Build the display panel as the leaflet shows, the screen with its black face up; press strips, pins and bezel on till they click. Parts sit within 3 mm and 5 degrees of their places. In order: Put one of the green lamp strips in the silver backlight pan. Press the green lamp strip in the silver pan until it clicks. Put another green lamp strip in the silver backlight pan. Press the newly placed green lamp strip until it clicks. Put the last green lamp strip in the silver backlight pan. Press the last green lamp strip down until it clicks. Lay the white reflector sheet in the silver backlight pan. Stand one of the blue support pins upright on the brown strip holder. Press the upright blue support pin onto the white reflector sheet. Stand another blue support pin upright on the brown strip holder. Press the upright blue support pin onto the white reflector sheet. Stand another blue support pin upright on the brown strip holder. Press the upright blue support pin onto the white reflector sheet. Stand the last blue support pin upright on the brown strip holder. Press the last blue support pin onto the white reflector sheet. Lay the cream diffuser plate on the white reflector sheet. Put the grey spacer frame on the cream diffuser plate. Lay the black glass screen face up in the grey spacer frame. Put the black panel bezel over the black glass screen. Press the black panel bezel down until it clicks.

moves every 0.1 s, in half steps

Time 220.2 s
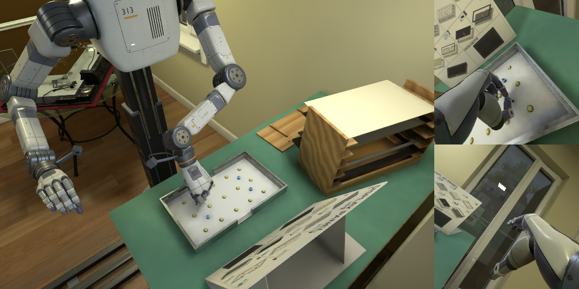C543 R400649353556557440539418458096t515488623i521606624m504606625r487607622l472604602e319620456 L475686382500600500441500581002t517466606i519444608m506455563r490457556l478458551e504627473

L501504502t501495498i501506496
hold
hold
Lt501495498
hold
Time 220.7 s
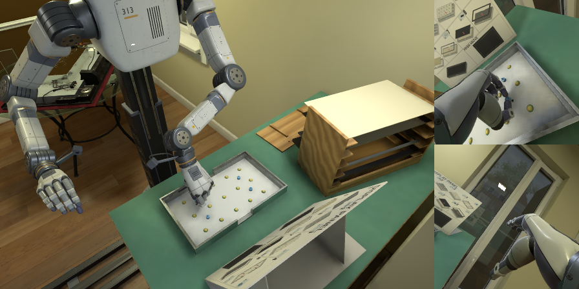C543 R400649353556557440539418458096t515488623i521606624m504606625r487607622l472604602e319620456 L475687382500600500441500581002t518466607i519444608m506455562r490457556l478458550e504627473

L500502500
L500504500
L499508498
L499508498
L500508500
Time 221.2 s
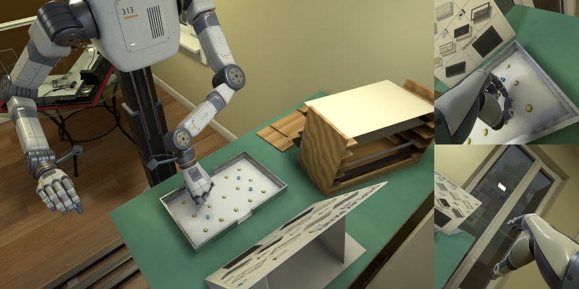C543 R400649353556557440539418459096t515488623i521606624m504606625r487607622l472604602e319620456 L474688382500600500441500581002t518466607i519444608m506455562r490457556l478458550e504628473

L500508500
hold
L500502500
hold
hold
L501502502t501492495i502507496m500500501l501500501
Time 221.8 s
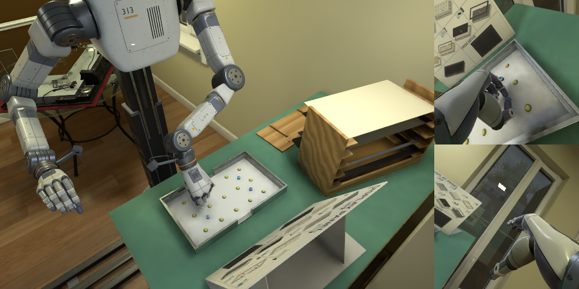C543 R400649353556557440539418459096t515488623i521606624m504606625r487607622l472604602e319620456 L475689382500600500441500581002t518466607i519444608m506455562r490457556l478458550e503628473

L503506500t501491495i502508496
L503508500t501490495
L500510500502500499500t501489495i501510495
L500514500t501488494i501511494
L503518500t502486493i501513493
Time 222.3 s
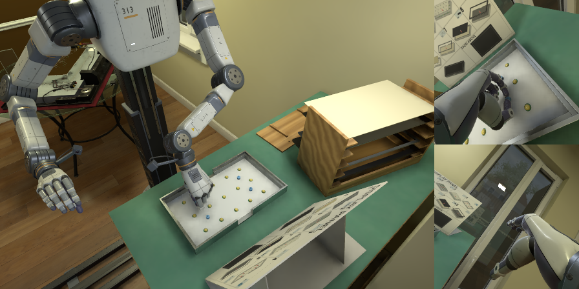C543 R400649354556557440539418459096t515488623i521606624m504606625r487607622l472604602e319620456 L475690382500600500441500581001t517466606i521444608m506455563r490457556l478458551e503628473

L503520500i501513492
L503522500t502486493i501514491r500500501
L504518502t502485493i503515490
Lm500500501
Lt502484492i503516489
Li503517489
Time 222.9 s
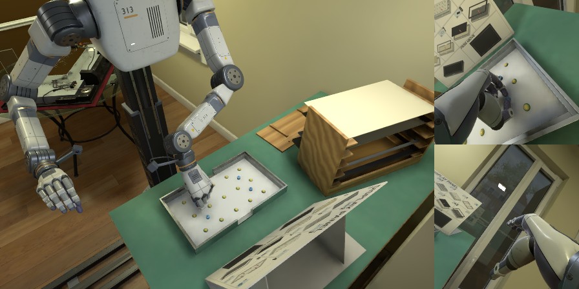C543 R400649354556557440539418459096t515488623i521606624m504606625r487607622l472604602e319620456 L474691382500600499441501581002t517466606i519444608m506455564r490457557l478458551e502628473

hold
L503514500t501491497i501509495
L500508500500500500500t499500500i499500500
L500504500t500502500i500498500
L500502500t500505500i500496500
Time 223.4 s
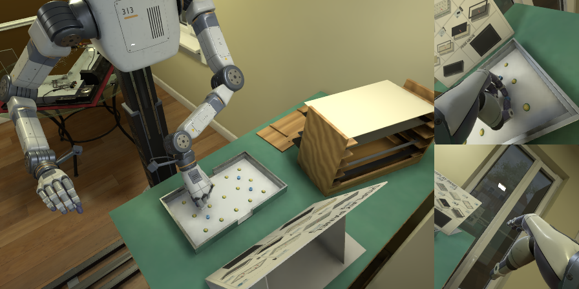C543 R400649353556557440539418459096t515488623i521606624m504606625r487607622l472604602e319620456 L474691382500600499441501581003t517467605i519443608m506455564r490457557l478458551e503629474

L500500500t500507501i499491500m500501502r500501502l500501501
L498496501m500501505r500502503l500502504
L498492501t500501501i499496500m500501507r500501503l500501503
L500488500m500501507r500501506l501501506e509492495
L502484499
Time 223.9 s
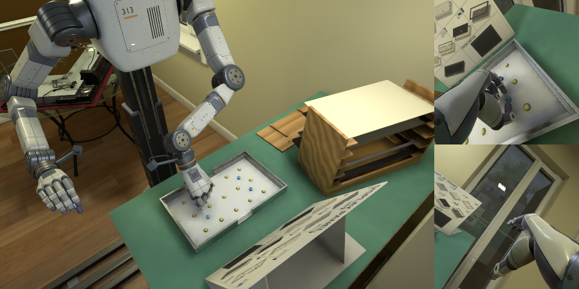C543 R400649353556557440539418459096t515488623i521606624m504606625r487607622l472604602e319620456 L474689382500600499441501581011t517472607i518435608m506457572r490459562l479460557e503628473

L502478499m500500503r500501505
L500468500t500499500r500500502
L498452501l500500501
L500440500r500500501
L500436500
